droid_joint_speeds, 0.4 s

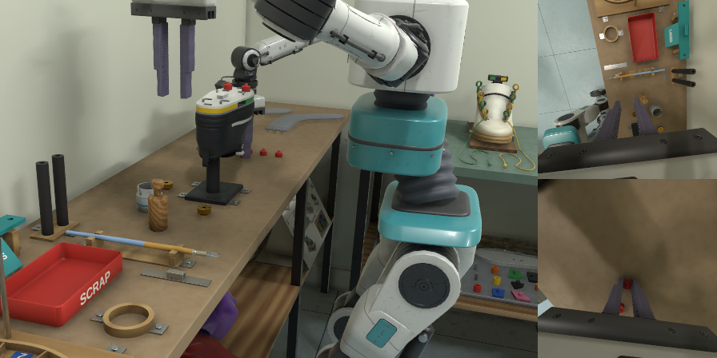R joints 89 48 -106 99 -94 74 0, 463 -242 15, 0 0 -100, 79 -61 0, 19. L joints 130 67 -105 103 110 -108 -53, 396 363 296, 0 0 -100, 100 0 0, 30. Torso joints 346. Base. Camera -19 1282 485, 24 -91 -32, -96 -27 4

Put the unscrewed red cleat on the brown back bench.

[0.00, 0.00, 0.00, 0.00, 0.00, 0.00, 0.00, 0.77, 0.00, 0.00, 0.00, 0.00, 0.00, 0.00, 0.00, 0.77, 0.000, 0.000, 0.000, 0.000]
